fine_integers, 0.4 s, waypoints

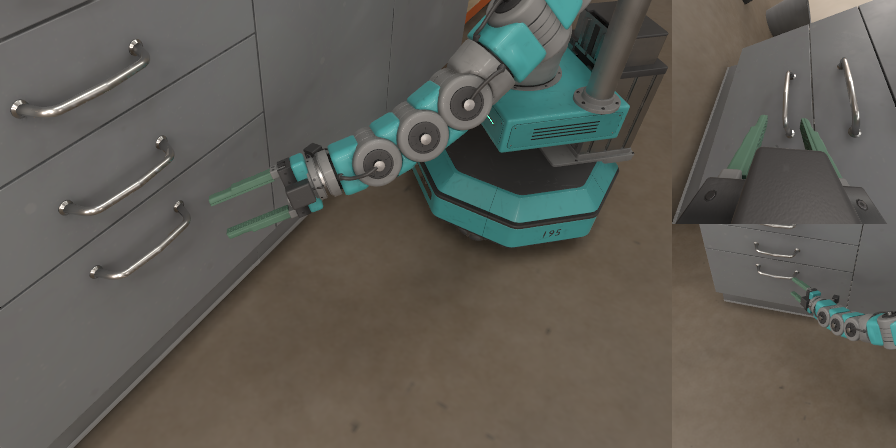R 691 382 408, 95 4 -30, 30 -30 91, 48. Camera 650 999 991, -14 -69 -71, -98 20 0
69109,38226,40840,16762,12660,12685,4800

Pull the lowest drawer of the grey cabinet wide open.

76722,40817,39485,16767,12654,12687,4800
